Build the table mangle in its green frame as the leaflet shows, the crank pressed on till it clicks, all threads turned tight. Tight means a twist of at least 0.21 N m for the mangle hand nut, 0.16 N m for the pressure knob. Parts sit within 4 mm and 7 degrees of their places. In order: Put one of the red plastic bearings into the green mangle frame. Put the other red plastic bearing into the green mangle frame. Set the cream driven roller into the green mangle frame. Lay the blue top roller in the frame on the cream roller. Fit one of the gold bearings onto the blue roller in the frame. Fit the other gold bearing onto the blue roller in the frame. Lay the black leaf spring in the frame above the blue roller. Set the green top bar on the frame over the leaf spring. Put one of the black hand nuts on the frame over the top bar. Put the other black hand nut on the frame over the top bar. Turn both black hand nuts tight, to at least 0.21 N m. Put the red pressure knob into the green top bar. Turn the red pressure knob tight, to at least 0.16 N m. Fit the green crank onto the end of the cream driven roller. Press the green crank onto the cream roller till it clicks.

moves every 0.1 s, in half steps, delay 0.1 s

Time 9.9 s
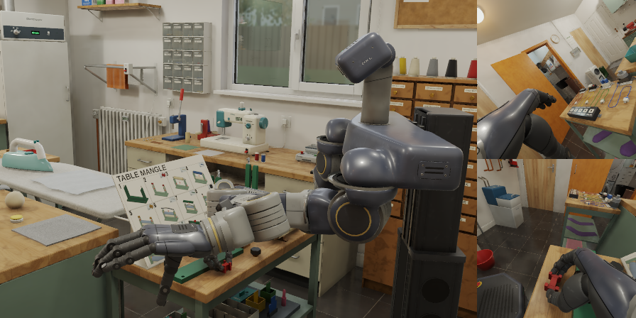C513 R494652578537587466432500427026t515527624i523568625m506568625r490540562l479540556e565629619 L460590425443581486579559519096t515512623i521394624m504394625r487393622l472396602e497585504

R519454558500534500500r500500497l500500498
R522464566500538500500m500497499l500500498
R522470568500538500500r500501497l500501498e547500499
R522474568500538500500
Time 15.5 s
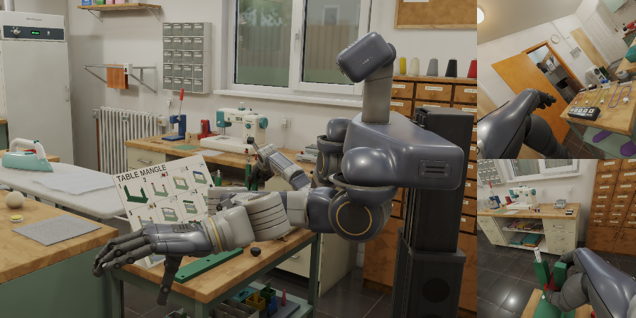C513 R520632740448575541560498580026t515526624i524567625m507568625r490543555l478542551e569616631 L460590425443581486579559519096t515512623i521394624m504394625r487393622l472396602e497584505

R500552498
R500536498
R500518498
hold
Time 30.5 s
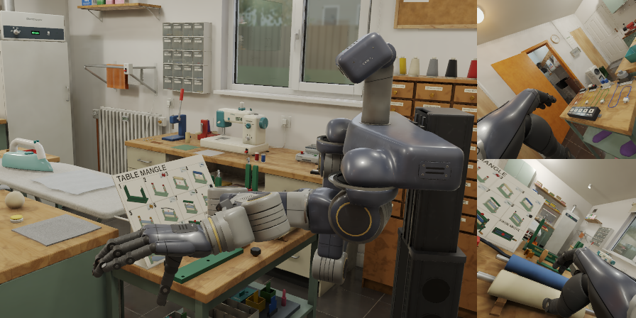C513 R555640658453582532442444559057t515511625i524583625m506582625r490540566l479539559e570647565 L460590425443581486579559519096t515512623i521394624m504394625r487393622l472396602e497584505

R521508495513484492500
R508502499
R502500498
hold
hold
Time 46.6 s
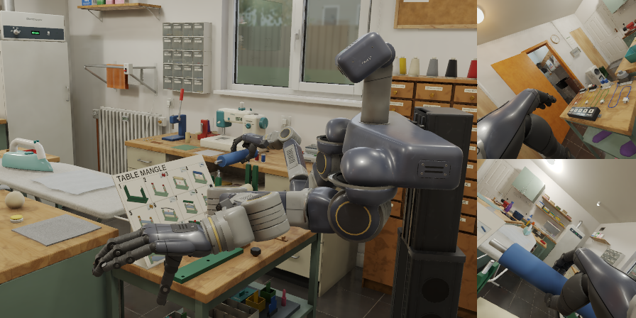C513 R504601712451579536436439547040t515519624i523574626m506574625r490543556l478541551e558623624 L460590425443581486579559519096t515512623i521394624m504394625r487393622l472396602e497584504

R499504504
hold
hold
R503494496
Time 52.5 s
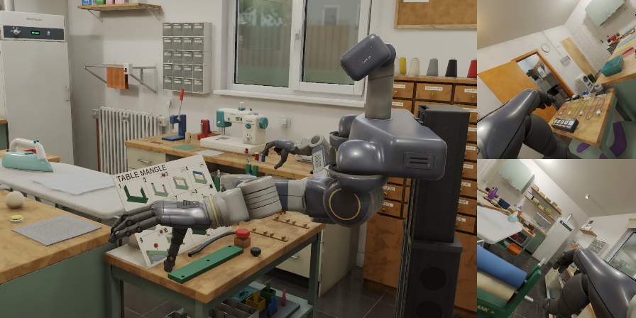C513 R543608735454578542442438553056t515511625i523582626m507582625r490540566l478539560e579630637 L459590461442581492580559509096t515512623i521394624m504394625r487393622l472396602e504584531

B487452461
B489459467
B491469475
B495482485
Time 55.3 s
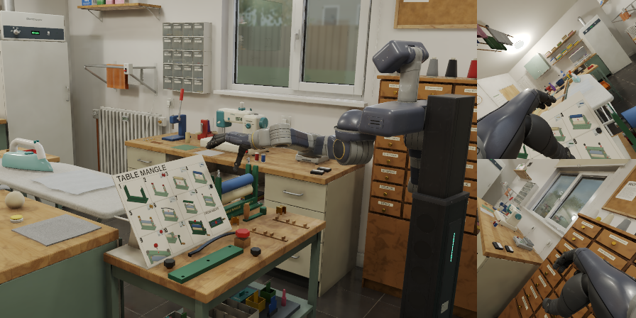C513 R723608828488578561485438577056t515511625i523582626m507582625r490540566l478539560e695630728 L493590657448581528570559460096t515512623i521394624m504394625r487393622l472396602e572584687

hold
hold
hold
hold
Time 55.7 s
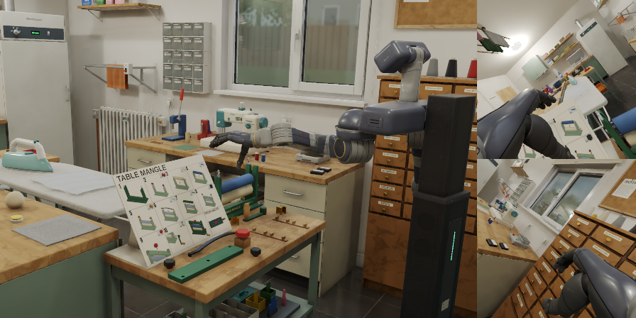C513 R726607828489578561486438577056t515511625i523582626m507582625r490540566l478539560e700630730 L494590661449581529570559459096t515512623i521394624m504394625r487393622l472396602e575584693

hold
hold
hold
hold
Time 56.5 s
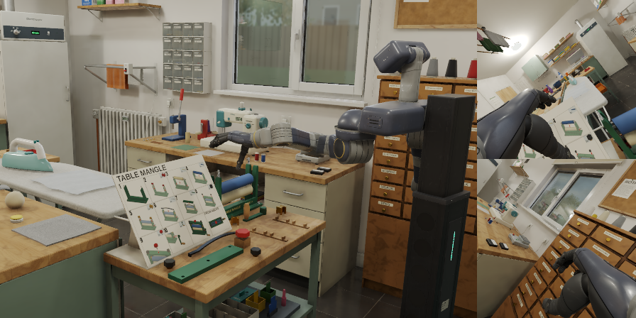C513 R727608829489578561486438577056t515511625i523582626m507582625r490540566l478539560e700630730 L494590662449581529570559459096t515512623i521394624m504394625r487393622l472396602e576584693

Lm501500500r500528499l501515506
Li502500500m502500500r501560478l505546502
Lr502559452l507563478
Lr504535447l506548454
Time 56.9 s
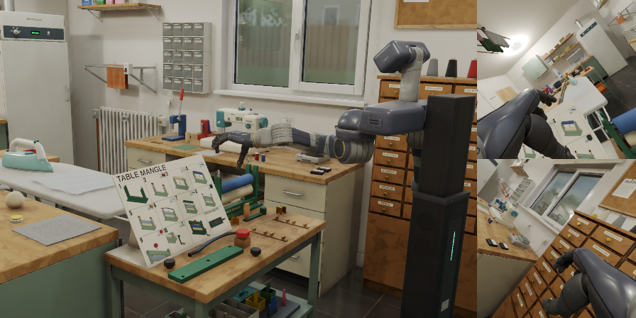C513 R727608829489578561486438577056t515511625i523582626m507582625r490540566l478539560e700630730 L494590662449581529570559459096t515512623i523395624m505394625r486440612l474428609e576584693

Ll503520458
Lr500500488l501501479
Lr500500497l500499493
R489494492 L513500492500496498500t500494501i501510501m500507500l501499497
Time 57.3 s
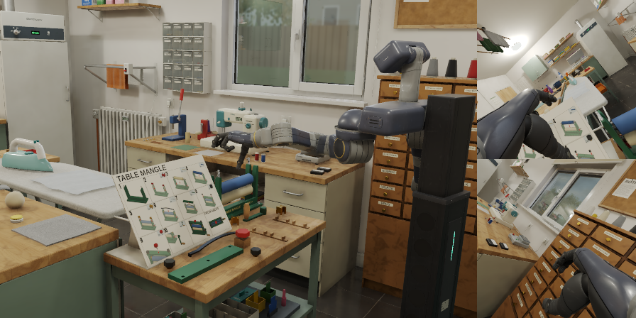C513 R727608829489578561486438577056t515511625i523582626m507582625r490540566l478539560e700630730 L494590662449581529570559459096t515512623i523394624m506394625r490460567l478462563e576584693

R463488480500498500500 L544500480499488492500t500488501i501515501m500512500
R436482468498496500500 L566498478500482488500t500488501i500514500m500512500
R421478459498494500500 L566498490505476483500t500487500i500511500m500512500
R416476456498494500500 L552500506507472479500t500488500i500512500m500512500e606496510
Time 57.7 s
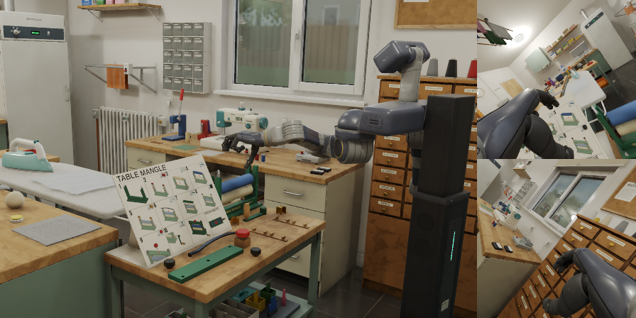C513 R717605824488579560484438577056t515511625i523582626m507582625r490540566l478539560e697632728 L504590659452584524577554467077t515500624i524410625m506406625r490460566l479461560e583585695

R411476458500494500500 L535502522510470477500t500487500i500513500m500512500
R411476458500494500500 L519512531510470477500t500487500i500511500m500512500
R414476456498494500500 L504538537508474475500t500489500i500505500m500511500
R412474456498492500500 L494566538504478472500t500497500i500503500m500505500
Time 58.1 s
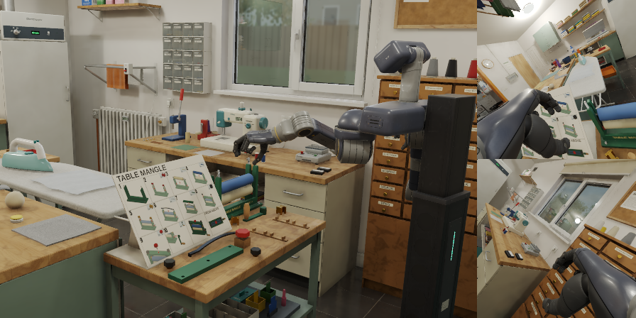C513 R698601815486579560481439577056t515511625i523582626m507582625r490540566l478539560e691636724 L511592665462590521590541489047t515485624i524424625m506421625r490460566l479461560e605585695

R409476458498492500500 L485586534498484471500t500498500m501504500e528520492
R411476458498494500500 L477598531494490473500i500502500l500500499e507518497
R414476456498494500500 L475602529494494475500t501488498i499507499m500506498r500499498l500500498
R414476456498494502500 L474602524494496477500t500498500i500501500m500501500r500499500l500500499
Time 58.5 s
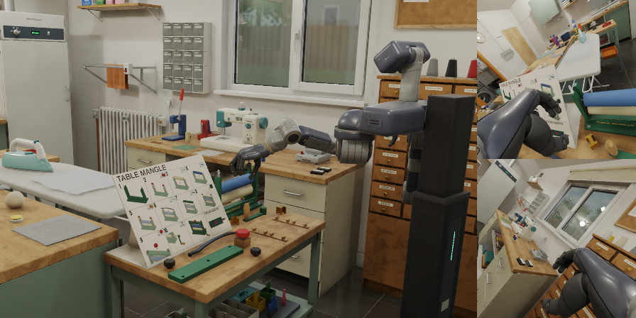C513 R679596806484580558477440577056t515511625i523582626m507582625r490540566l478539560e687638723 L508612672479596516598521498040t515482624i524426625m507426625r490460566l479461560e611589693

R414476456498494502500 L474602522494496477500i500499500m500499500
R419476459498494500500 L477598521493496479500r500500501l500500501e472516500
R431480465498494500500 L479586517493498481500i500498500
R449484474 L484562512496498487500
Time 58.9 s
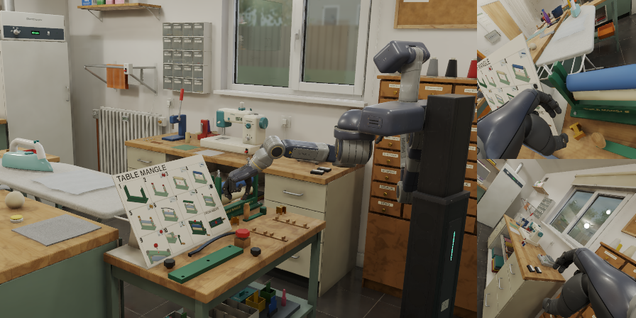C513 R661591798481581556474441576056t515511625i523582626m507582625r490540566l478539560e682638724 L504634678496599511600504500038t515479624i524427625m507426625r490460566l479461559e605594693

R474490486500498500500 L493530505499498494500
hold
hold
hold
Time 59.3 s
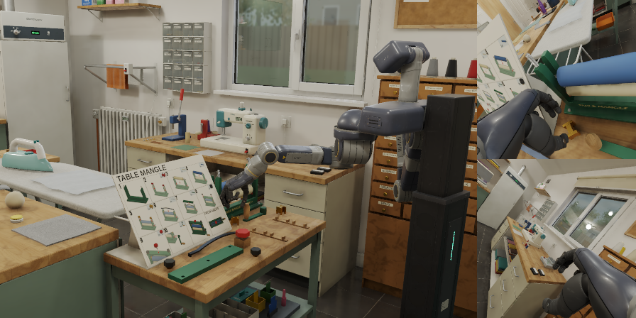C513 R656590795481581555473441576056t515511625i523582626m507582625r490540566l478539560e681637726 L502640679500600509600500501038t515480624i523426625m507426625r490460566l478461560e602596693

hold
R500500498
R500502498
hold
hold
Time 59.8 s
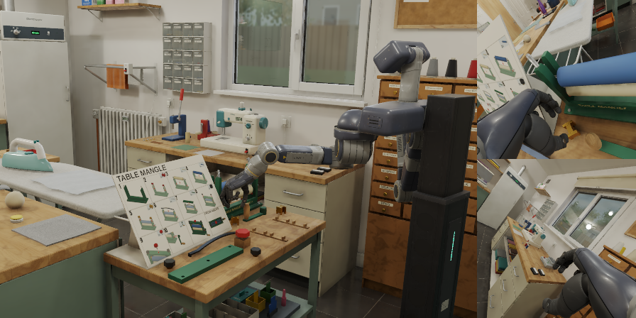C513 R656590795480581555473441576056t515511625i523582626m507582625r490540566l478539560e681637726 L502640679500600509600500501038t515480624i523426625m507426625r490460566l478461560e602596693

R500498498
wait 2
L498522498
L500550498498502500500
L500560500
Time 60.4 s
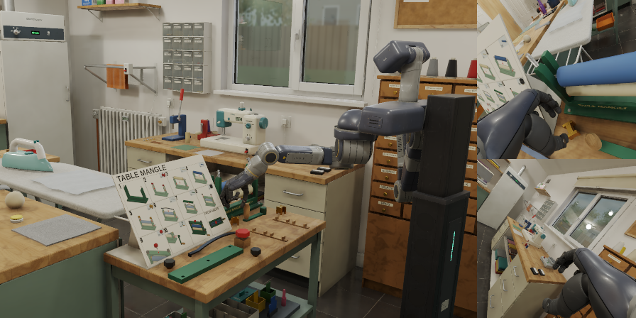C513 R656590796480581555473441576056t515511625i523582626m507582625r490540566l478539560e681637726 L502642679500600509600500501038t515480624i523426625m507426625r490460566l478461560e602597692

L500554500
L500534500e503512494
hold
L500500498
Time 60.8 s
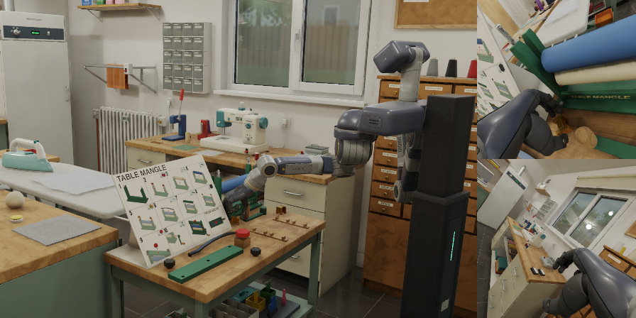C513 R656590796480581555473441576056t515511625i523582626m507582625r490540566l478539560e681637726 L502653679500600508600500500038t515480624i523426625m507426625r490460566l478461560e603602690

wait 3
L500498498
hold
hold
Lt500497500i500502500m500502500
Lt500495500i500504500m500505500
Lt500495500i500504500
Lt500495500i500504500m500505500
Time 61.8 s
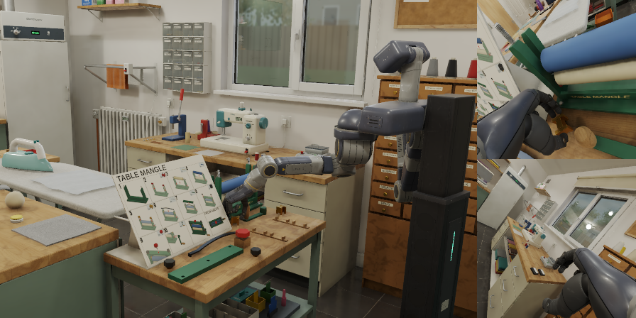C513 R656590796480581555473441576056t515511625i523582626m507582625r490540566l478539560e681637726 L502653679500600508600500500034t515477624i523428625m507428625r490460566l478461560e603602690

L500498498t500501500i500504500m500504500
Lt500499500i501500500m500501500
Lt500493498i500501499m500502499r500500499l501500499
Lt501487497i499503499m500503498r500500497l501500497
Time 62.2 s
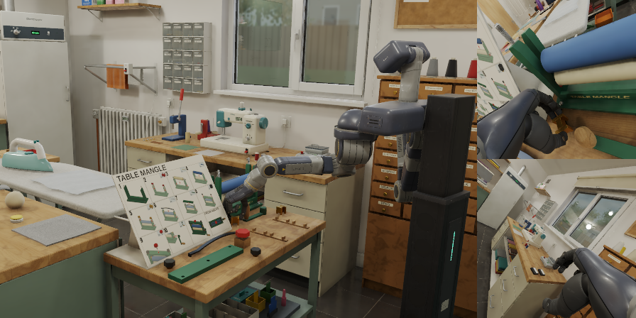C513 R656590796480581555473441576056t515511625i523582626m507582625r490540566l478539560e681637726 L502652679500600508600500500029t515476625i524432625m507432625r490460566l478461560e603602690

L500498498t501487497i499505499m499505498
L500474498502498502500i499506499m499507498r500500497l501500497
L503442496504496503500r500500497l501500497
L505420493505490507500
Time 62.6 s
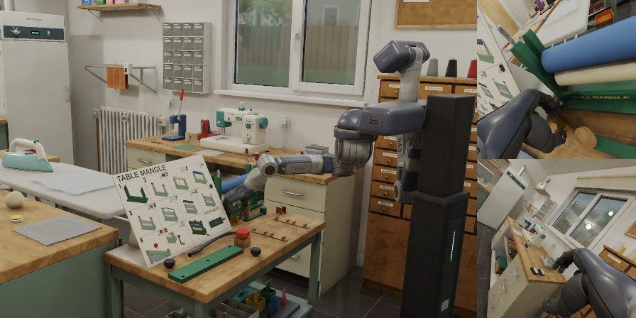C513 R656590796480581555473441576056t515511625i523582626m507582625r490540566l478539560e681637726 L502650679499600509600500501026t515473624i523431625m506432625r490460563l479461557e604601690

L505410491509482509500r500500497l500500498e518458513
L505404491512478512500r500500497l500500498e522450514
L508402489512474514500e527454508
L508400489514472516500e530462503
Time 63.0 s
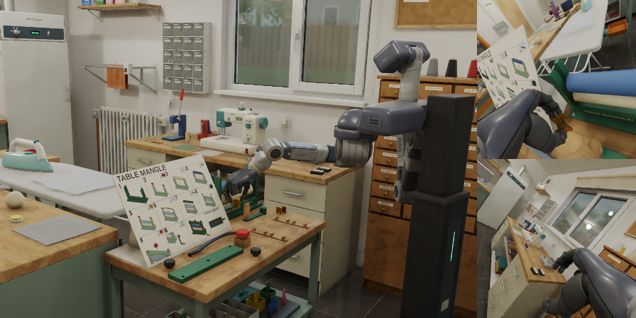C513 R656590796480581555473441576056t515511625i523582626m507582625r490540566l478539560e681637726 L503632678491599514599507513026t515473624i523432625m506432625r490460560l479461554e607592693

L505400491514470516500t500489498r500499498l500499499e526466500
L499406496512468512500e516468502
L490414500509466507500e501470506
L481430507506466501500t500489497r499499499l500499499e480476509
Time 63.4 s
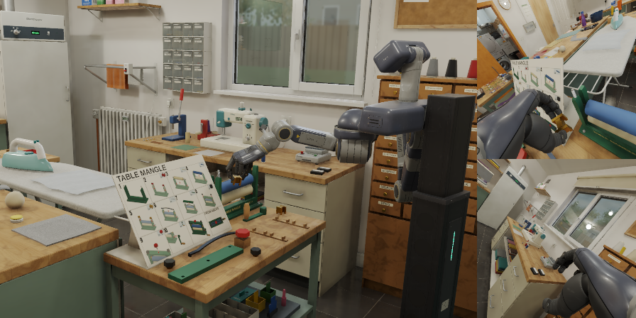C513 R656590796480581555473441576056t515511625i523582626m507582625r490540566l478539560e681637725 L503610677477595520592515536026t515473624i523432625m506433625r491459557l479460552e613584693

L470446513505464497500e464482511
Re506500499 L460468520500464490500e441482513
L454486525497466483500r500498499l500499499e423482512
L449498528497470481500e412478508
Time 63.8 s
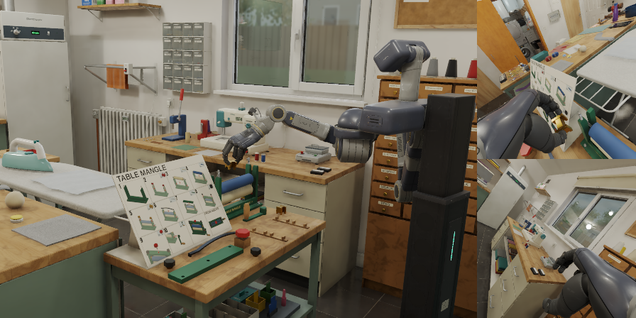C513 R656590796480581555473441576056t515511625i523582626m507582625r490540566l478539560e681637725 L497598681474595515580512559026t515473624i523432625m506433625r490458557l478459551e605579696

L447504530497472479500e409478502
L447510530495472479500e404476495
L449510528495472479500
L467506517498482486500
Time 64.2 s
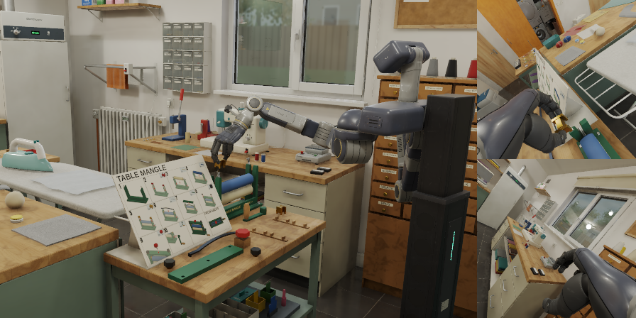C513 R656590796480581555473441576056t515511625i523582626m507582625r490540566l478539560e682637726 L486599687487599507565504575026t514473624i523432625m506433625r490457556l478458551e586575696

hold
L502498500
hold
L502498500500500500500
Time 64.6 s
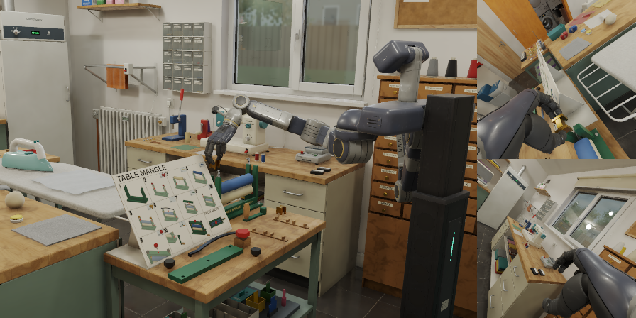C513 R656590795480581555473441576056t515511625i523582626m507582625r490540566l478539560e682637725 L482600689493600505559500581026t514473624i523432625m506433625r490457556l478458551e577572695

hold
L499508496502500500500
L501530494505502505500
L503550494507502505500
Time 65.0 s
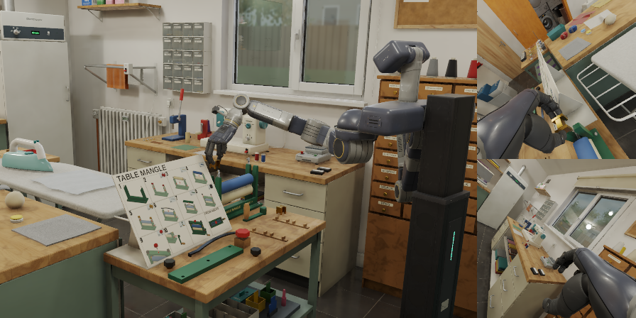C513 R656590796480581555473441576056t515511625i523582626m507582625r490540566l478539560e682637725 L482601690492600505559500581026t514473624i523432625m506433625r490457556l478458551e577573695

L505556497e518530501
L502552498e508526499
L500548498e502526498
L498544498e500522498
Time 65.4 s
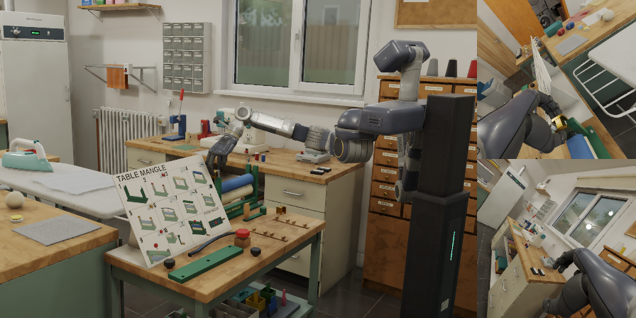C513 R656590796480581555473441576056t515511625i523582626m507582625r490540566l478539560e682637725 L483612690490599509560499580026t514473624i523432625m506433625r490457556l478458551e580579695

L498540498
L500532498
L501518496
hold
